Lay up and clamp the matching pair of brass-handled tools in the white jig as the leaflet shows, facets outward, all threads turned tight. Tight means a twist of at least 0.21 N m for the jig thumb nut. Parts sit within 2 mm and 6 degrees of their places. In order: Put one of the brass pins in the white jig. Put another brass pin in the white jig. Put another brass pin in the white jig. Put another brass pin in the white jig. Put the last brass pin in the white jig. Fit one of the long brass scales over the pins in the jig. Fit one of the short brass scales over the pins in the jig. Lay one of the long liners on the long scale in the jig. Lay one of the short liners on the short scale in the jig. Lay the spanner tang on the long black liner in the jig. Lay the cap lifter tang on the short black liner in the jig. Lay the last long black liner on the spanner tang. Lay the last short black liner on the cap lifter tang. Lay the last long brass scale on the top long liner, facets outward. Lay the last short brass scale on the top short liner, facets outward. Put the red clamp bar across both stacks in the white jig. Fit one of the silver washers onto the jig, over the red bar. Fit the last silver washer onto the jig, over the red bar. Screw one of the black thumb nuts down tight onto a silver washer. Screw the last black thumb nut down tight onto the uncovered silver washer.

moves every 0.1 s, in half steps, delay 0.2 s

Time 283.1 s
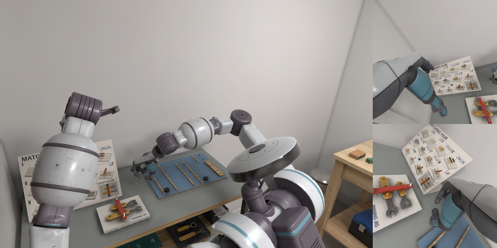C524 R452691512497600501405497531008t524539634i526578636m509554593e578634564 L405609448489597523571524433119t522514652i530370654m506370654e426646338

R551502536499462498500
R550500534499462498500e574524519
R550502534499462498500e572522516
R551502536499462498500
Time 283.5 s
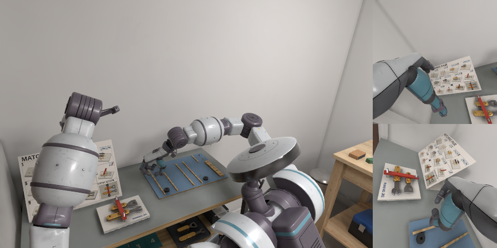C524 R463691519497600500400497504008t524539634i526578636m509554593e595641570 L405609448489597523571524433119t522514652i530370654m506370654e426646338

R551502536499462498500
R551500536497462499500
R551502536497462499500
R551500536499462498500
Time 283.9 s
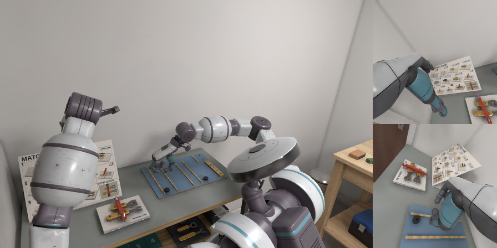C524 R474691527497600499403497476008t524539634i526578636m509554593e608648572 L405609448489597523571524433119t522514652i530370654m506370654e426646338

R550502534499462498500e537522502
R550502534499462498500
R551500536499462498500
R550502534501462497500
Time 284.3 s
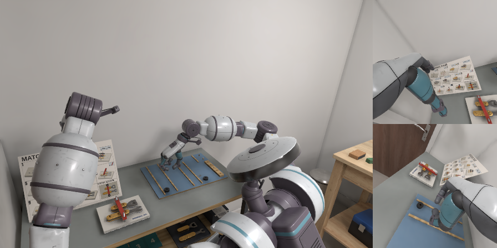C524 R485691534497600498414496450008t524539634i526578636m509554593e618653573 L405609448489597523571524433119t522514652i530370654m506370654e426646338

R550502534501462497500
R552502533500462496500
R551500536500462496500e512510500
R550500534501462497500e509504499
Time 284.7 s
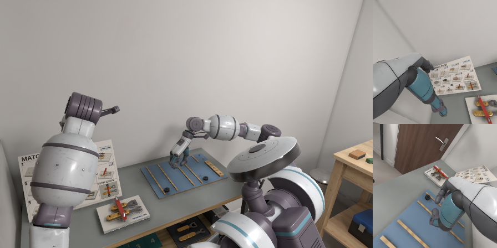C524 R497691542497600498433496426008t524539634i526578636m509554593e623659573 L405609448489597523571524433119t522514652i530370654m506370654e426646338

R550500534499462498500e504506500
R550502534500460496500e503510501
R551504536500460496500e503510501
R550508534501462497500e504504500
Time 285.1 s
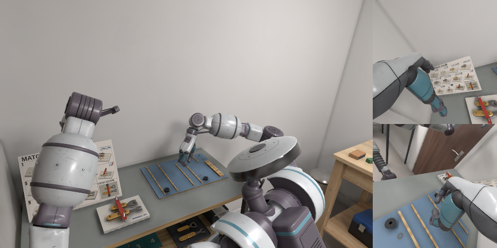C524 R507691548497600497454496411008t524539634i526578636m509554593e625661573 L405609448489597523571524433119t522514652i530370654m506370654e426646338

R549512533501462497500
R547522529501462497500
R541534526501460497500
R528548522501464494500
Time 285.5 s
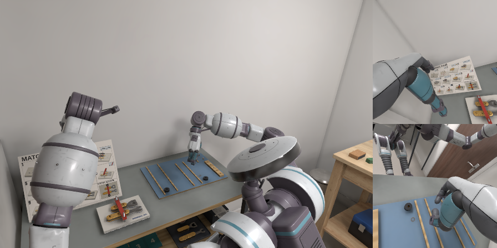C524 R517694555497600497480496402008t524539634i526578636m509554593e627663573 L405609448489597523571524433119t522514652i530370654m506370654e426645338

R516558514501468494500
R508566505502476496500e485520502
R503570501e496520500
R500558500e500518500
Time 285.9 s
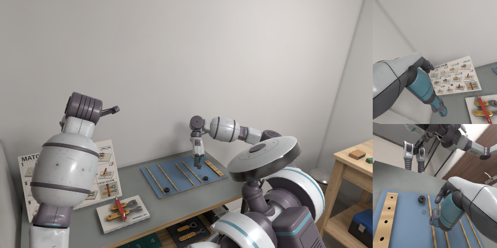C524 R521706559499600497503497400008t524539634i526578636m509554593e625667573 L405609448489597523571524433119t522514652i530370654m506370654e426646338

R500538500e500512500
R502520499
R500506500500500500500
hold
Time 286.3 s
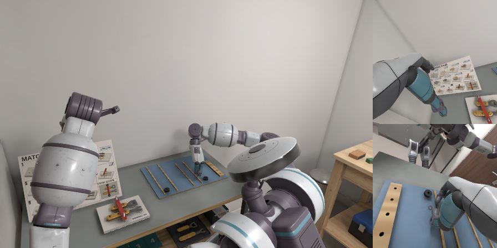C524 R522715558500600497504497400008t524539634i526578636m509554593e625670573 L405609448489597523571524433119t522514652i530370654m506370654e426646338

hold
Re500490500
Re504472500
Re500460500
Re502456499
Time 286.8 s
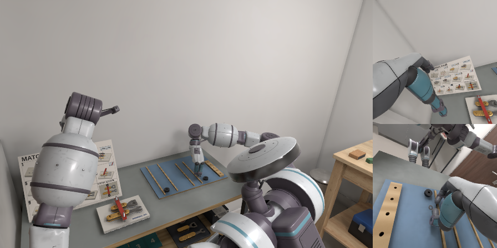C524 R521715559500600497504497400008t524539634i526578636m509554593e625668573 L405609448489597523571524433119t522514652i530370654m506370654e426646338

Re503456498
Re499460498
R500500500e501458497
Re498456497
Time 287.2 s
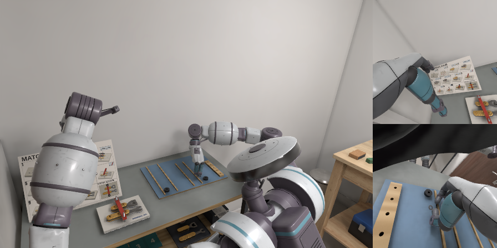C524 R521715559500600497504497400008t524539634i526578636m509554593e625659573 L405609448489597523571524433119t522514652i530370654m506370654e426646338

Re498456497
Re494460494
hold
hold
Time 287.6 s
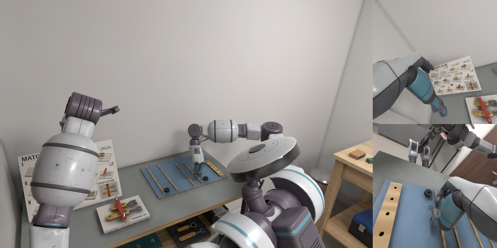C524 R522715559500600497504497400008t524539634i526578636m509554593e625650572 L405609448489597523571524433119t522514652i530370654m506370654e426646339

hold
hold
hold
hold
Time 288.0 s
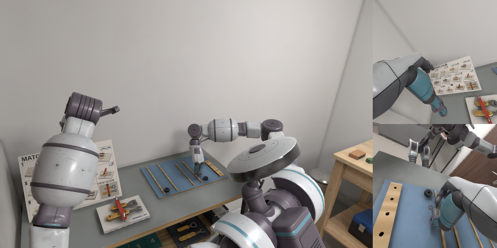C524 R521715559500600497504497400008t524539634i526578636m509554593e624649572 L405609448489597523571524433119t522514652i530370654m506370654e426646338

R505508504
R512516507
R509522506
R504520502e501504502
R500514500e500498500
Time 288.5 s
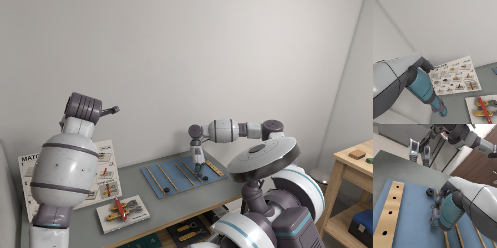C524 R523717560500600497504497400008t524539634i526578636m509554593e626651572 L405609448489597523571524433119t522514652i530370654m506370654e426646338

hold
hold
hold
Rt500502500i500499500
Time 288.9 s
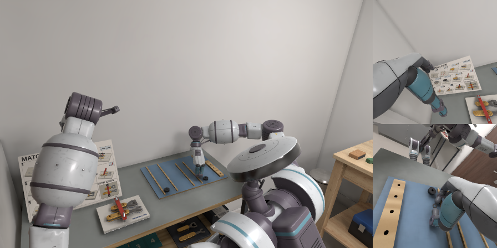C524 R523719559500600497504497400007t524539633i526577635m509554593e626650572 L405609448489597523571524433119t522514652i530370654m506370654e426646338

Rt500505500i500495500
hold
Rt500504500i500495500
Rt500503500i500496501
Rt500503500i500496501
R501504502t500500499i500499499m500500499
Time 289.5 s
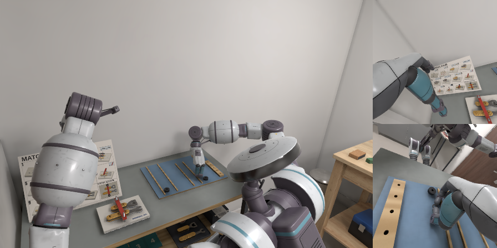C524 R523719559500600497504497400000t524543633i527572635m509554593e625650572 L405609448489597523571524433119t522514652i530370654m506370654e426646338

Rt501502498i501498498m500500496
R501504502
R500494500t501503499i501496499m500500496
R500484500i500496499m500500496
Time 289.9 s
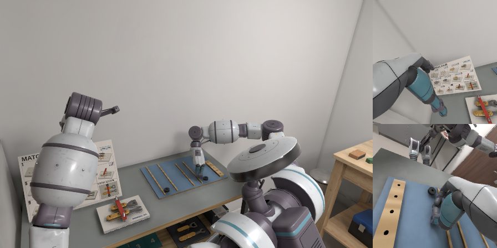C524 R523719560500600497504497400000t524543633i527572635m509555590e625650572 L405609448489597523571524433119t522514652i530370654m506370654e426646338

R500472500
R500468500t500503499i500498499m500500496
R500478500t500502499
Rm500500499
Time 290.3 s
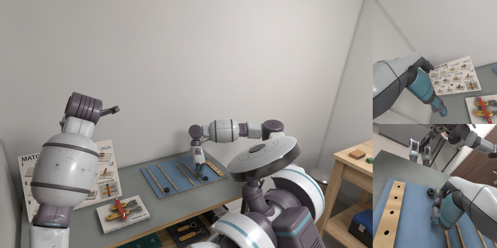C524 R523715560500600497504497400000t524543633i527571635m509555586e626649572 L405609448489597523571524433119t522514652i530370654m506370654e426646338

hold
Rm500500501
R500496500
R500478500e501484497
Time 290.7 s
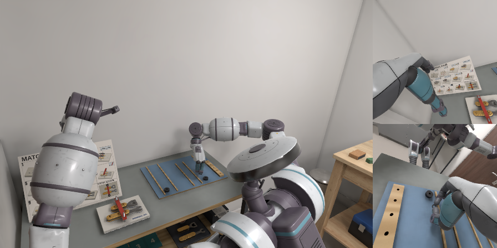C524 R523713560500600497504497400000t524543633i527571635m509555584e626649572 L405609448489597523571524433119t522514652i530370654m506370654e426646338

R499454498
R493428493500502500500
R486414485500504500500e494468494
R465424463500506500500e473464496
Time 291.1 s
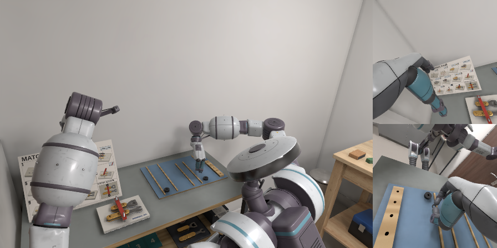C524 R523706559500600497504497400000t524543633i527571635m509555585e626645571 L405609448489597523571524433119t522514652i530370654m506370654e426646338

R442448440500506500500e457466496
R429474427500508500500e442476499
R426492421500508500500e442484499
R425500420498508501500t500503499i500497499e438492499
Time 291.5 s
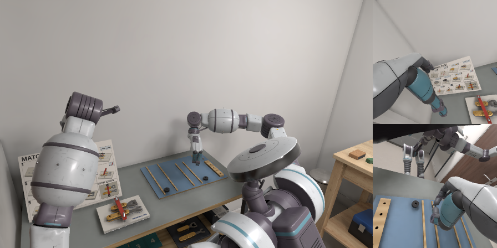C524 R514692550500600498499498400000t524543633i527571635m509555585e618638570 L405609448489597523571524433119t522514652i530370654m506370654e426646338

R425502420498508501500m500500499e437510502
R426502421498508501500t501504498m500500498
R426502421498508501500i501496498m500500497
R425500420499508503500e430492490
